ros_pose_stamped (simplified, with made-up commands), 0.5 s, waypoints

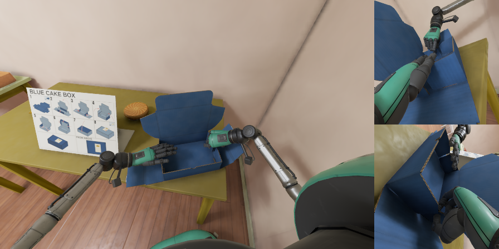R 457 -276 37, 49 -4 -87, 19 98 7, 0, tips 16 39 106, 20 53 107, 6 45 63, -10 43 56, -22 42 51. L 434 -16 9, -9 -51 -86, -16 86 -49, 29, tips 54 -105 74, 27 -144 97, 4 -153 102, -18 -145 97, -39 -124 84. Base. Head -18 42. Camera 103 -25 591, 67 -23 -70, -31 -95 2
right_pose: {position: {x: 0.4573, y: -0.2761, z: 0.0367}, orientation: {x: 0.100, y: 0.961, z: 0.008, w: 0.256}}
right_gripper: {position: 0.0000}
right_thumb: {thumb_x: 0.0164, thumb_y: 0.0386, thumb_z: 0.1056}
right_index: {index_x: 0.0195, index_y: 0.0526, index_z: 0.1066}
right_middle: {middle_x: 0.0061, middle_y: 0.0453, middle_z: 0.0631}
right_ring: {ring_x: -0.0102, ring_y: 0.0428, ring_z: 0.0558}
right_little: {little_x: -0.0218, little_y: 0.0417, little_z: 0.0513}
left_pose: {position: {x: 0.4344, y: -0.0155, z: 0.0087}, orientation: {x: 0.064, y: -0.962, z: 0.258, w: 0.062}}
left_gripper: {position: 0.0288}
left_thumb: {thumb_x: 0.0543, thumb_y: -0.1046, thumb_z: 0.0741}
left_index: {index_x: 0.0266, index_y: -0.1436, index_z: 0.0967}
left_middle: {middle_x: 0.0044, middle_y: -0.1533, middle_z: 0.1018}
left_ring: {ring_x: -0.0177, ring_y: -0.1446, ring_z: 0.0971}
left_little: {little_x: -0.0389, little_y: -0.1238, little_z: 0.0840}
base: {forward: 0.0000, left: 0.0000, turn_left: 0.000}
head: {pan: -0.313, tilt: 0.727}

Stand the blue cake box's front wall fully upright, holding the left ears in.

right_pose: {position: {x: 0.4629, y: -0.2778, z: 0.0511}, orientation: {x: 0.105, y: 0.963, z: 0.007, w: 0.248}}
right_gripper: {position: 0.0002}
right_thumb: {thumb_x: 0.0166, thumb_y: 0.0364, thumb_z: 0.1057}
right_index: {index_x: 0.0191, index_y: 0.0549, index_z: 0.1069}
right_middle: {middle_x: 0.0061, middle_y: 0.0448, middle_z: 0.0636}
right_ring: {ring_x: -0.0105, ring_y: 0.0423, ring_z: 0.0560}
right_little: {little_x: -0.0209, little_y: 0.0404, little_z: 0.0526}
left_pose: {position: {x: 0.4322, y: -0.0150, z: 0.0008}, orientation: {x: 0.063, y: -0.963, z: 0.253, w: 0.062}}
left_gripper: {position: 0.0327}
left_thumb: {thumb_x: 0.0588, thumb_y: -0.1004, thumb_z: 0.0773}
left_index: {index_x: 0.0269, index_y: -0.1431, index_z: 0.0973}
left_middle: {middle_x: 0.0048, middle_y: -0.1525, middle_z: 0.1025}
left_ring: {ring_x: -0.0176, ring_y: -0.1446, ring_z: 0.0970}
left_little: {little_x: -0.0409, little_y: -0.1220, little_z: 0.0859}
base: {forward: 0.0000, left: -0.0001, turn_left: 0.000}
